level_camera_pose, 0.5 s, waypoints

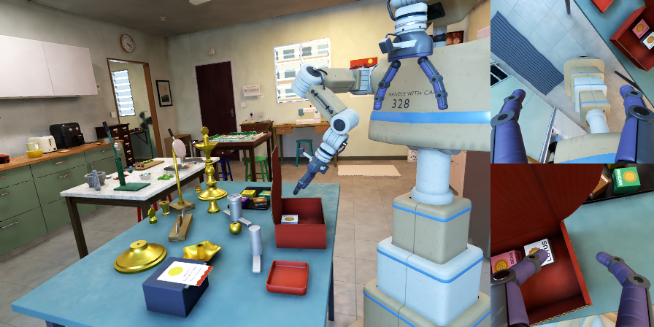R 182 356 1028, -51 83 25, 53 7 85, 67, tips 0 -42 146, 0 41 147. L 363 45 648, 0 100 0, -49 0 87, 126, tips 0 75 146, 0 -74 147. Base. Camera 1277, -2 23 97, 100 9 0
R545589507449583525553507585067t500500500i500500500 L591511412500600500451500587126t500500500i500500500 B500500500

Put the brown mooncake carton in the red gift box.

R540593543464590523576514563067i500501500 L590511412500600500451500587126
